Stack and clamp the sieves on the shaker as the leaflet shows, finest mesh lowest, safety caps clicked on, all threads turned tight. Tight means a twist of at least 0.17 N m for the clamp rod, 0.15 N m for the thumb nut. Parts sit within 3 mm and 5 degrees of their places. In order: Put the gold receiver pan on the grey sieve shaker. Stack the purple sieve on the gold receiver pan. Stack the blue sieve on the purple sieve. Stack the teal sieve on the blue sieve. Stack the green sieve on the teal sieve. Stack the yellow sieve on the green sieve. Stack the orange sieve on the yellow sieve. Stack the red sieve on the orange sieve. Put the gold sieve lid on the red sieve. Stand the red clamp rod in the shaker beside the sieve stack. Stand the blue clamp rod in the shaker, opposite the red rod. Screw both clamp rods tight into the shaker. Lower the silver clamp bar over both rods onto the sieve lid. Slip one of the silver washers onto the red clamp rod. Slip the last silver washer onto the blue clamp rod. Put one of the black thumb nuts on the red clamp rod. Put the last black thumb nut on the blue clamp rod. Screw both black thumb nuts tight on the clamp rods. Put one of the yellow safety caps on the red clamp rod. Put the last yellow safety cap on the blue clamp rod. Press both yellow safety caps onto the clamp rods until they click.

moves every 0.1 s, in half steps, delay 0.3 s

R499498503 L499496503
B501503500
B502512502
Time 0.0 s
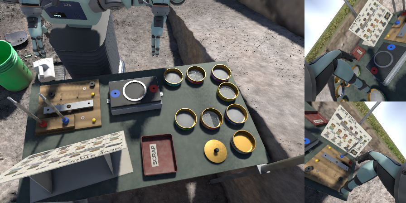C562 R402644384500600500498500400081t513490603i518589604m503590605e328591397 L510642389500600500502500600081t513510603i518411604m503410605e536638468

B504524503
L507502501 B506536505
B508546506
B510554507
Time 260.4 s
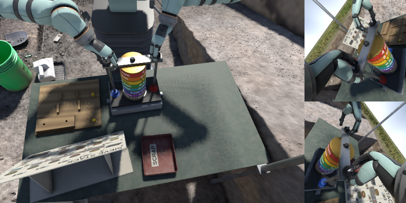C562 R466638360500600500591500458036t511514604i518562605m504562605e374594390 L510638375500600499538501593037t512484604i518436605m503433606e591594418

R462498499t501501500 L541498485
R479498472 L538498482
R478500459m499492499 L532498508t496496500
R469500463m499491499 L523498540t499498500
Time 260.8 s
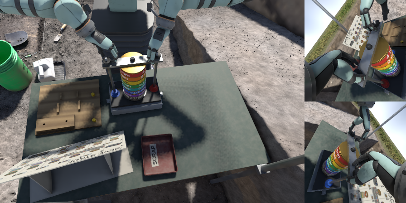C562 R464637368501600500591499458035t513516604i518563605m504565606e370593392 L509637370500600500538500592036t516486605i518438606m503438605e589595416

R474498480i499495499 L510496539
R486496497t500499500i499492499m500499500
Ri499492499m500501500
Ri499492499m500502500
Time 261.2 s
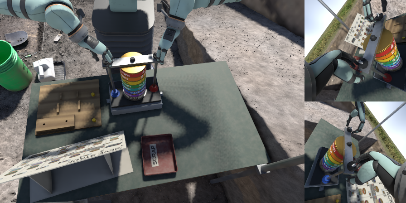C562 R460638361500600500591500459036t513517604i519568606m503562605e368594394 L517638371499600500538501593034t512484605i518437605m503438605e594593423

Ri500492499 Li501503500
hold
Li501504500
hold
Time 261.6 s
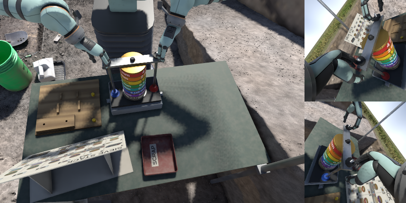C562 R459638360500600500591500458035t513516604i517565605m503562605e368594394 L518638373500600500538501593035t512484605i517435605m503438605e595592425

Ri501494500
Li500504500
hold
Li500505500
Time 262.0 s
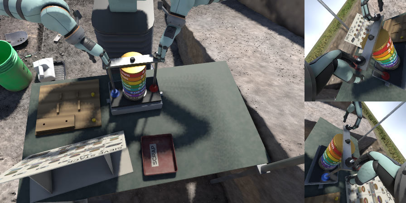C562 R459638360500600500591500458035t513516604i517563605m503563605e368594394 L518638373500600500538501593035t512484605i518436605m503438605e595592425

R503498503i501495499 L493498505
R527498493 L477498508
R548496486 L461498510i501505499
R539496505i501500500 L454498519
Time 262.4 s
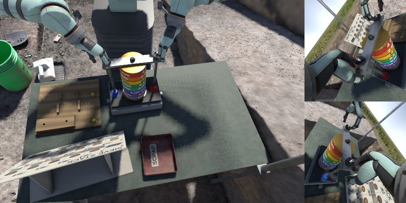C562 R459637360500600500591500458034t513516604i517562606m503563605e368594394 L518638373500600500538501593035t512484605i517436606m503438605e595592425

R516498532i500504500 L456498525i502510499
R514496544t501501500i500505500 L461496499i501509499
R521494543t504503500 L471496467i500503499
R494496537t505505500 L504496468i500497500
